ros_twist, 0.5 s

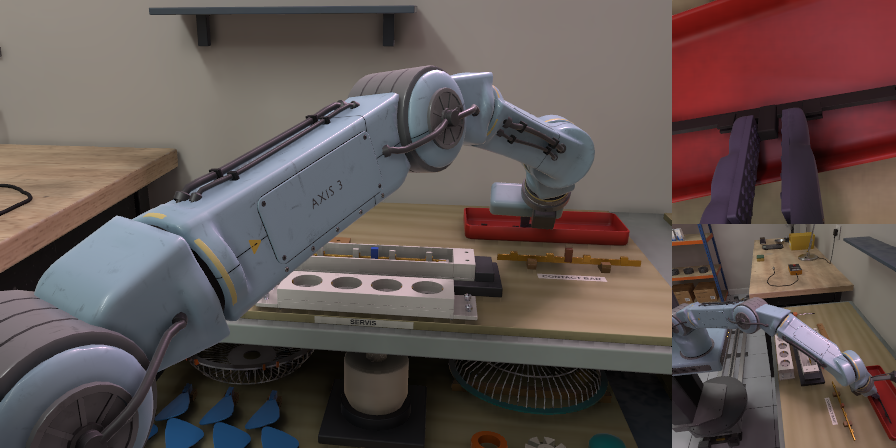R 773 -398 35, 65 -4 -76, -7 -100 -1, 15. Base. Camera -241 -236 367, 94 15 -32, 16 -99 -1

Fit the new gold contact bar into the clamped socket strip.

twist: {linear: {x: -0.007, y: -0.003, z: 0.020}, angular: {x: 0.00, y: 0.00, z: 0.00}}
gripper: {position: 0.015}
cmd_vel: {linear: {x: 0.000, y: 0.000}, angular: {z: 0.000}}
